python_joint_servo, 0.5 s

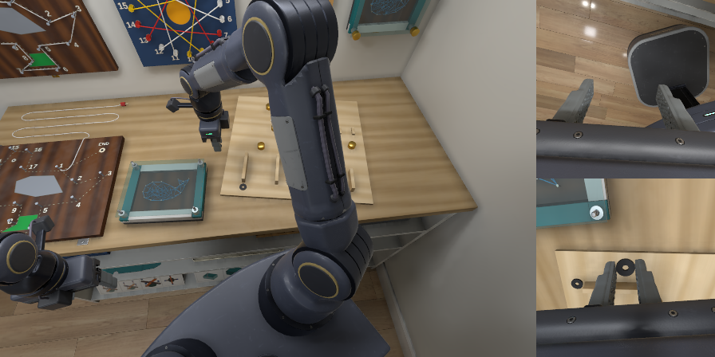R joints -16 38 -19 92 -11 52 -49, 507 -206 99, 0 0 -100, 84 -55 0, 21. L joints -3 9 6 131 -29 47 10, 311 200 121, 0 0 -100, -35 -94 0, 72. Torso joints 512. Base. Head -36 58. Camera 28 -40 691, 43 -31 -85, -59 -81 0
right.servo_j([-0.279, 0.660, -0.325, 1.606, -0.197, 0.914, -0.851])
right.gripper.move(0.021)
left.servo_j([-0.051, 0.152, 0.103, 2.289, -0.506, 0.822, 0.167])
left.gripper.move(0.072)
torso.move(0.512)
base.move(0.000, 0.000, 0.000)
head.move(-0.627, 1.015)

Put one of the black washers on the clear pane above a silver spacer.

right.servo_j([-0.399, 0.753, -0.320, 1.560, -0.164, 0.913, -0.731])
right.gripper.move(0.019)
left.servo_j([-0.051, 0.150, 0.103, 2.289, -0.505, 0.823, 0.166])
head.move(-0.625, 1.015)
